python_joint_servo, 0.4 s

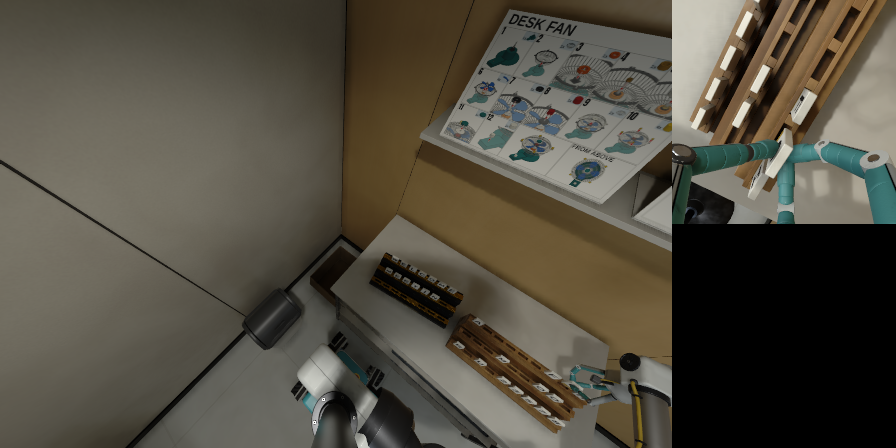R joints 76 67 -75 76 84 -89 8, 566 -596 163, 0 0 -100, 100 0 0, 3, tips 0 -11 197, 3 5 196, -4 5 196. Torso joints 434. Base. Camera 35 35 1127, 41 38 -83, 67 -74 -1
arm.servo_j([1.319, 1.171, -1.314, 1.328, 1.467, -1.560, 0.144])
arm.gripper.move(0.003)
arm.move_thumb(0.000, -0.011, 0.197)
arm.move_index(0.003, 0.005, 0.196)
arm.move_middle(-0.004, 0.005, 0.196)
torso.move(0.434)
base.move(0.000, 0.000, 0.000)

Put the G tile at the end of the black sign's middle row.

arm.servo_j([1.400, 1.173, -1.283, 1.540, 1.492, -1.693, 0.327])
arm.gripper.move(0.038)
arm.move_thumb(0.000, 0.017, 0.185)
arm.move_index(-0.027, -0.015, 0.178)
arm.move_middle(0.025, -0.014, 0.178)
